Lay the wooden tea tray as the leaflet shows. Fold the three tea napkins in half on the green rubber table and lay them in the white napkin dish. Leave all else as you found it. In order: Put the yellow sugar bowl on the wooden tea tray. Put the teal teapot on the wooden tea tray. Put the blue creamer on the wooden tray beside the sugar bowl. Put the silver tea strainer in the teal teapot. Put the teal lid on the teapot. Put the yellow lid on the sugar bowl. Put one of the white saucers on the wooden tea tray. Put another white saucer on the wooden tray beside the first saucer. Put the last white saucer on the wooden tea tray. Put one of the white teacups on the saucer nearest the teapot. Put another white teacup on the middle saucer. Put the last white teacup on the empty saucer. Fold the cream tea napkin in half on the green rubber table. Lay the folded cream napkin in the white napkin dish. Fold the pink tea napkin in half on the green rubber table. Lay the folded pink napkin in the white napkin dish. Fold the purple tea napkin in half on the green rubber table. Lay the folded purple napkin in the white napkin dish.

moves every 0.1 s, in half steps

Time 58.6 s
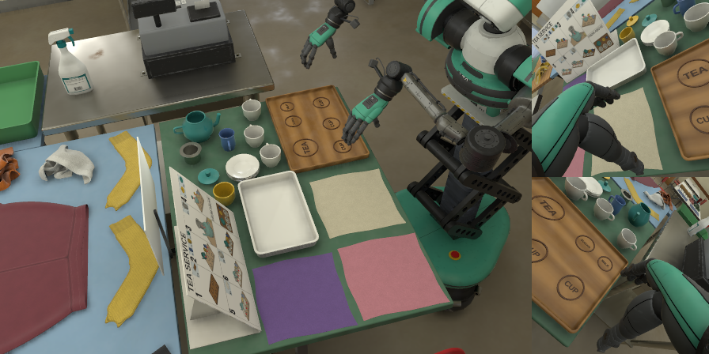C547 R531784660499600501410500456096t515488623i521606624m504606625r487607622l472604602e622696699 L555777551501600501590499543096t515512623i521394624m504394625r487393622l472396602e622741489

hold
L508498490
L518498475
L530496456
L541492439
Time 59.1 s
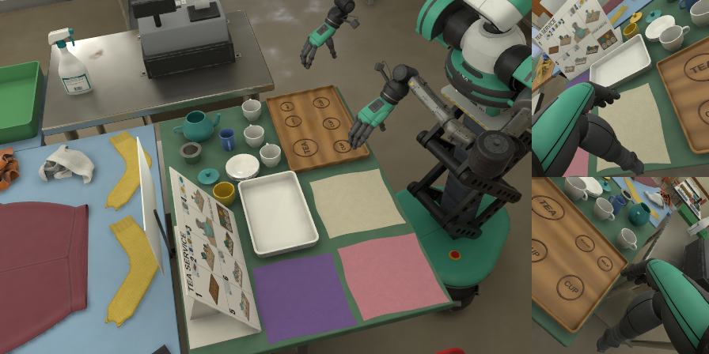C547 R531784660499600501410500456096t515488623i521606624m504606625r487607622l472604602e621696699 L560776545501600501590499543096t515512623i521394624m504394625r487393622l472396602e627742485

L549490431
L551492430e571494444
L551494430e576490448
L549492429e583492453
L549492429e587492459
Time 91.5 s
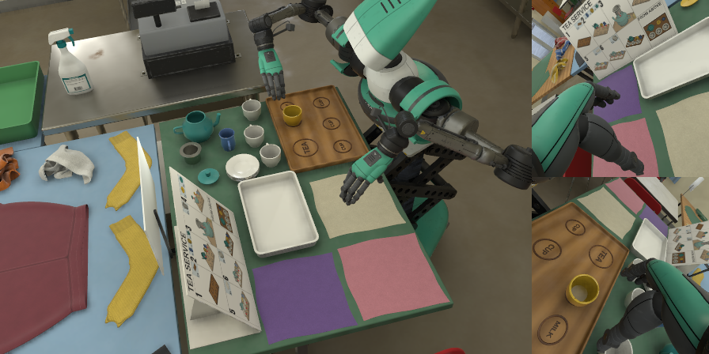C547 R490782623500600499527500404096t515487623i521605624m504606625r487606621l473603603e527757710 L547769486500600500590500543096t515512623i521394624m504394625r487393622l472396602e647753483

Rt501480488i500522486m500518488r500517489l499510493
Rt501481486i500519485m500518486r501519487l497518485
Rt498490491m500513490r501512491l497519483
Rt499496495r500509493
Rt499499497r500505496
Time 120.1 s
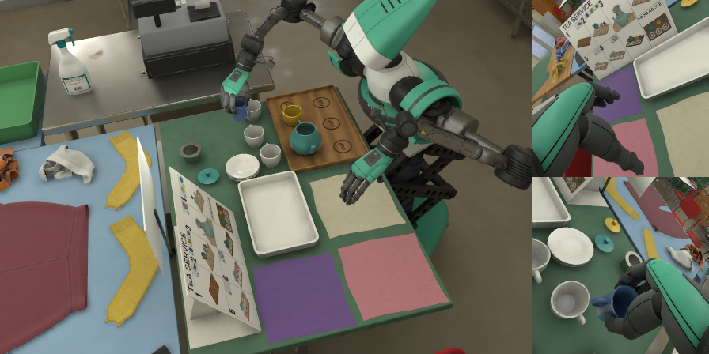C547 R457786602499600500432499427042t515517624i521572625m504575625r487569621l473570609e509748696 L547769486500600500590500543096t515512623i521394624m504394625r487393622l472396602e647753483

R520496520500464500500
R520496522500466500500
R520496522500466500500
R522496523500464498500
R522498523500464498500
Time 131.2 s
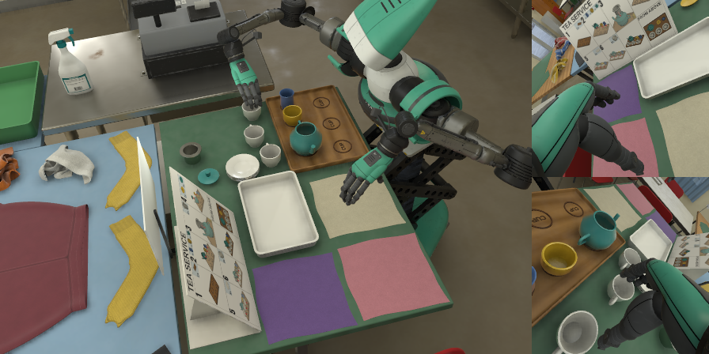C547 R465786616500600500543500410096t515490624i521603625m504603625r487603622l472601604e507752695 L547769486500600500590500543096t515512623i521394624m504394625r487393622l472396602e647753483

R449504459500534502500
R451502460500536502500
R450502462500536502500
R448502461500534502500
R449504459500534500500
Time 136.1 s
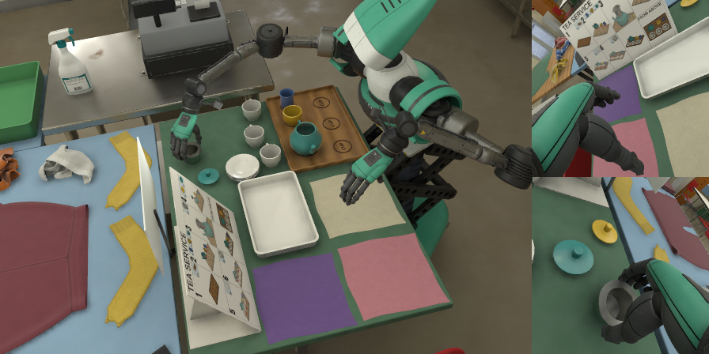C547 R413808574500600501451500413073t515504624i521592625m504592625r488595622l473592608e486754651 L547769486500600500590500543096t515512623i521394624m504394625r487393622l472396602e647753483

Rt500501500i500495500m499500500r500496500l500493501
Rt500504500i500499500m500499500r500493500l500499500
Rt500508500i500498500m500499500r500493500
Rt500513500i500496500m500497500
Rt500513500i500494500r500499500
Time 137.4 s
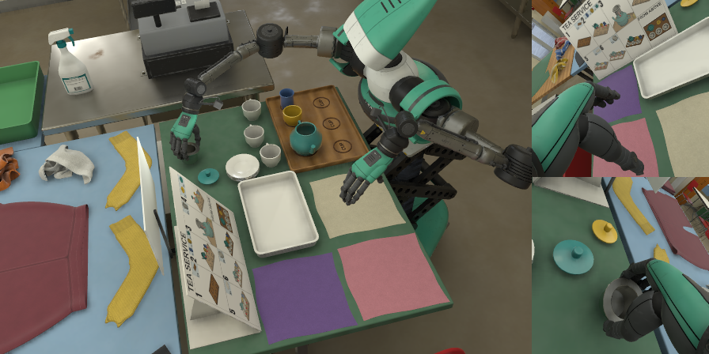C547 R413808574500600501451500413061t515511624i521585625m504587625r487585622l473583609e486754651 L547769486500600500590500543096t515512623i521394624m504394625r487393622l472396602e647753483

R500490500
R500484500
R502482500
R500480502e502484500
R500480502
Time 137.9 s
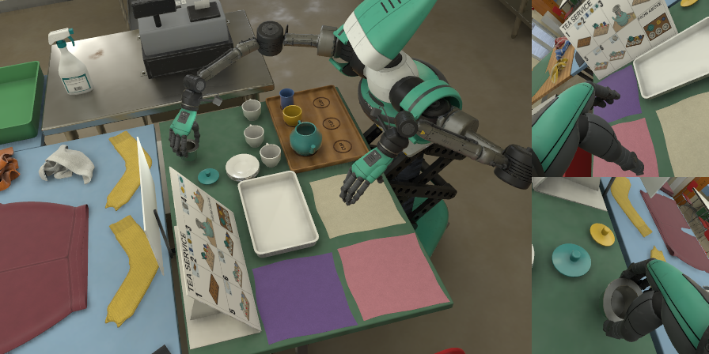C547 R413803575499600501451500413061t515511624i521585625m504587625r487585622l473583609e486752651 L547769486500600500590500543096t515512623i521394624m504394625r487393622l472396602e647753483

R500482500
R500488498
R500492500
hold
hold
hold
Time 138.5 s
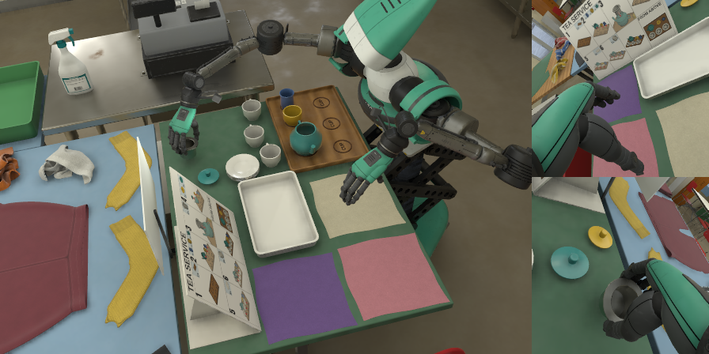C547 R413801575500600501451500413061t515511624i521585625m504587625r487585622l473583609e486751651 L547769486500600500590500543096t515512623i521394624m504394625r487393622l472396602e647753483

R504490501
R510476500
R514460501
R518450501
R520448502
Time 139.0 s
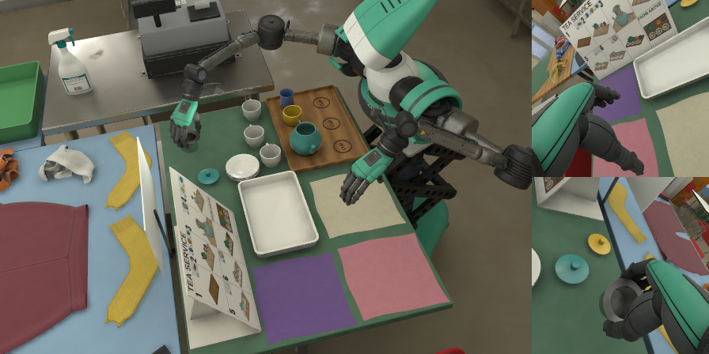C547 R416792575499600500451500413061t515511624i521585625m504587625r487585622l473583609e487747653 L547769486500600500590500543096t515512623i521394624m504394625r487393622l472396602e647753483

R526452503500498498500
R540462504500492498500
R556470503500482500500e510482534
R568476505498478500500e514488545
R577478505498476498500e514490543
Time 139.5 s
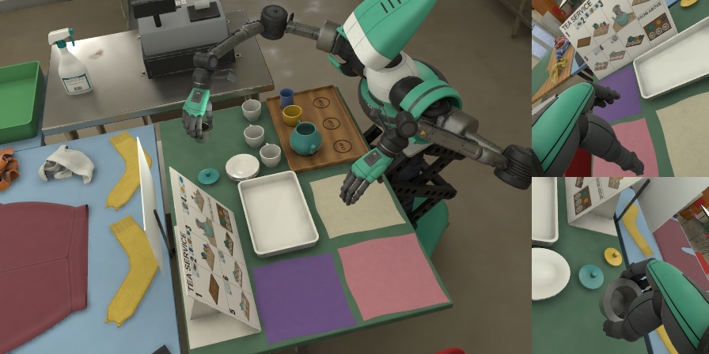C547 R430784576499600500463500407061t515511624i521585625m504587625r487585622l473583609e490743662 L547769485500600500590500543096t515512623i521394624m504394625r487393622l472396602e647753483

R578480505500476498500
R578482505500476498500i499494500r501498500
R577484505500474498500
R577482505500474498500
R578482505498476498500
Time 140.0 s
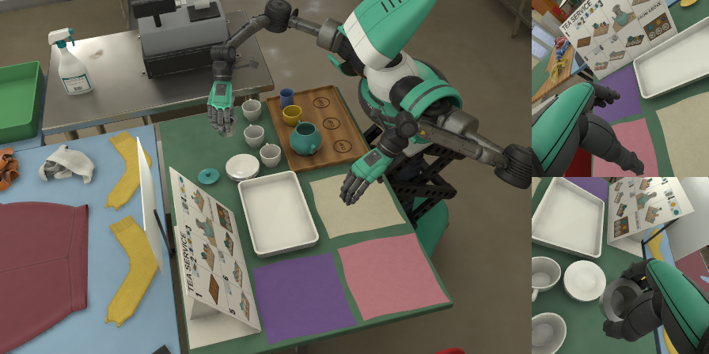C547 R451779577500600500486500401061t515511624i521585625m504587625r488585622l473583609e493742672 L547769485500600500590500543096t515512623i521394624m504394625r487393622l472396602e647753483

R578482505498476498500e515494525
R577480505500476498500
R577482505500476498500
R578488505502476498500
R578492505504476499500
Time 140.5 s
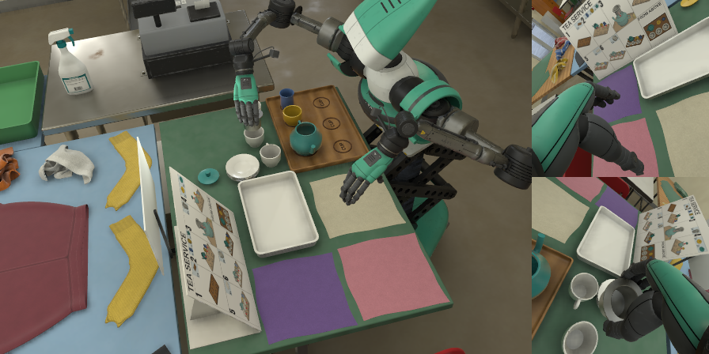C547 R471775578500600501506501400061t515511624i521585625m504587625r488585622l473583609e496742678 L547769485500600500590500543096t515512623i521394624m504394625r487393622l472396602e647753483

R580496506506476499500
R580500506508476500500e505492505
R578502507508478500500e506488503
R578500507508478502500e504490501
R580502508510476500500e500492498
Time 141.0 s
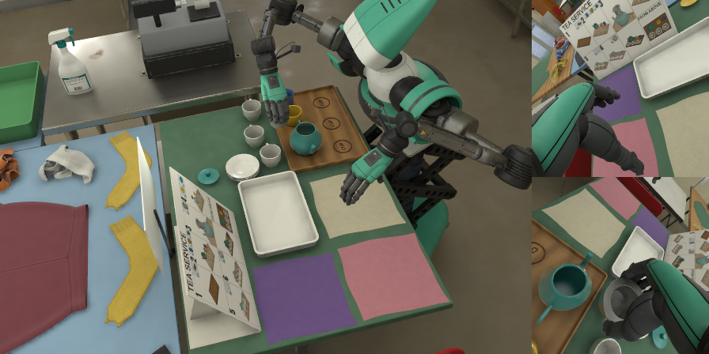C547 R494776580498600509530509405061t515511624i521585625m504587625r488585622l473583609e498740680 L547769486500600500590500543096t515512623i521394624m504394625r487393622l472396602e647753483

R578502507510476500500e498492491
R576502507508478500500e498488487
R572506506508480500500e496492489
R556516507506486499500e497496493
R535526507502492500500e500504502
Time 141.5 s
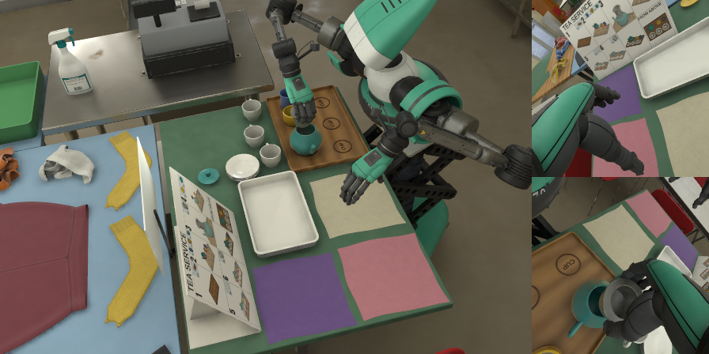C547 R512779582495599515546516412061t515511624i521585625m504587625r488585622l473583609e497738677 L547769485500600500590500543096t515512623i521394624m504394625r487393622l472396602e647753483

R520526504e501506506
R509522504
R504512503
R502502500500500498500
hold
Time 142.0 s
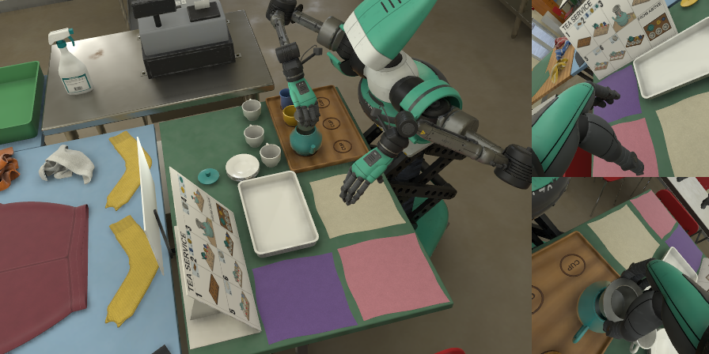C547 R514782583495599515546516413061t515511624i521585625m504587625r488585622l473583609e497739678 L547769486500600500590500543096t515512623i521394624m504394625r487393622l472396602e647753483

hold
R500500500
R500504500
R500508500
R502510500
R502512500
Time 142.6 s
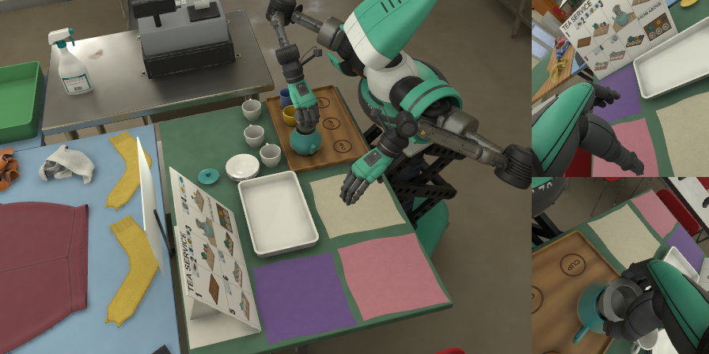C547 R514784583495599515546516413061t515511624i521585625m504587625r488585622l473583609e497740678 L547769485500600500590500543096t515512623i521394624m504394625r487393622l472396602e647753483

R500512500
R500510500
R500510500
R500510500
R500510500
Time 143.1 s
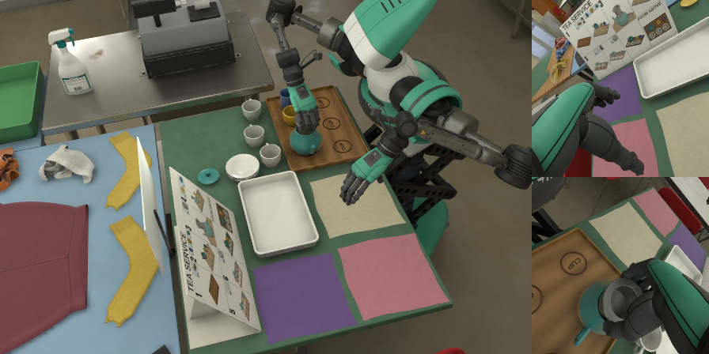C547 R514787583495599515546516413061t515511624i521585625m504587625r488585622l473583609e497741678 L547769486500600500590500543096t515512623i521394624m504394625r487393622l472396602e647753483

R500510500
R500510500
R502510500
R502510500
R500510500
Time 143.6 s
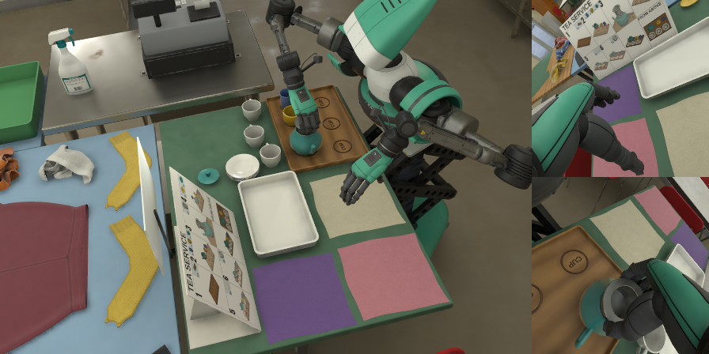C547 R514790583495599515546516413061t515511624i521585625m504587625r488585622l473583609e496742678 L547769486500600500590500543096t515512623i521394624m504394625r487393622l472396602e647753483

R500510500
R500510500t499514499m501495500
R500510500
R500500500
hold
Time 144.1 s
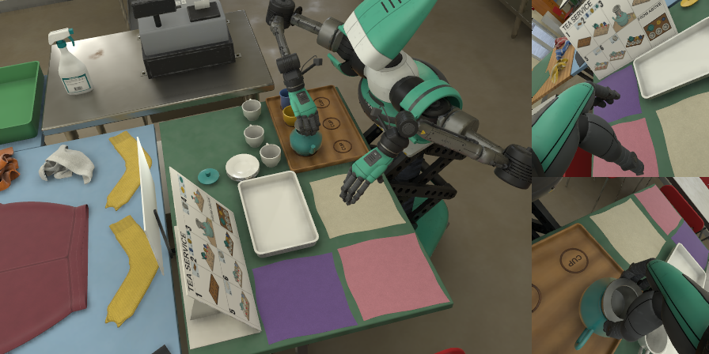C547 R514792582495599515546515413061t515510624i521585625m504587625r488585622l473583609e496743678 L547769486500600500590500543096t515512623i521394624m504394625r487393622l472396602e647753483

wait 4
Rt500513499m501496500
Rt500506500i500497500m500498500r500499500
Rt500499500i500501500m499500500r500501500
Rm500501500l500501500
Rt500499500i500502500m500502500r500502500l500502500
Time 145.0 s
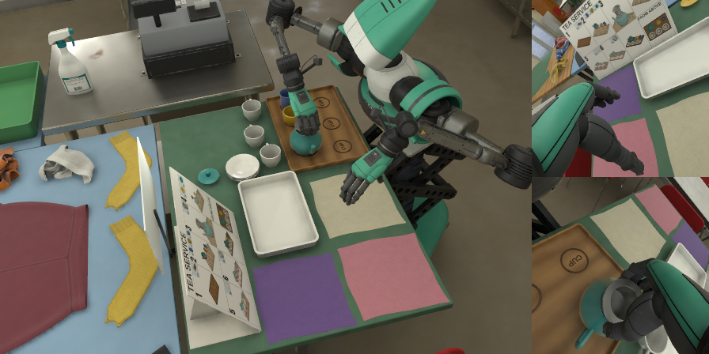C547 R514792583495599515546515413064t515508624i521586625m504587625r488586622l473584609e496743678 L547769486500600500590500543096t515512623i521394624m504394625r487393622l472396602e647753483

Rt500499500i500502500m500503500r500503500l500503500
Rt500497500i500504500m500505500r500504500l500504500
Rt500490500i500508500m500511500r500509500l500511497
Rt500485500i500512501m500518500r500512500l500514495
Rt500488500i500510500m500513500l500511496
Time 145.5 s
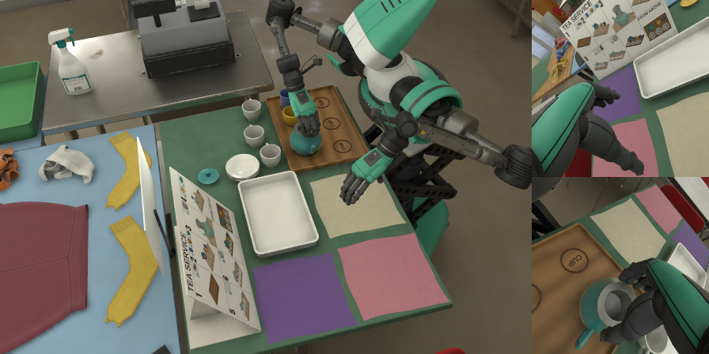C547 R514792583495599515546516413083t514499625i521595626m504598625r488595622l472595607e496743678 L547769486500600500590500543096t515512623i521394624m504394625r487393622l472396602e647753483

Rm500505500
Rt501500500m500497500
Rm500496500
hold
hold
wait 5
